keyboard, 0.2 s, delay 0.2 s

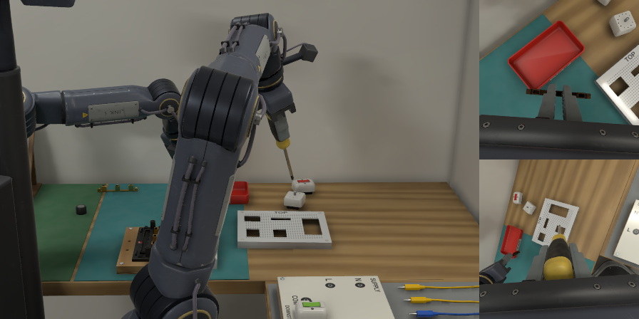R 75 435 1329, 23 87 45, 41 33 -85, 29. L -84 628 1589, 32 88 35, 73 0 -68, 10. Base. Camera 726, 0 35 94, 100 0 0

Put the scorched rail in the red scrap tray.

R> x29 L> d10 f9 w20 i1 q4 x10
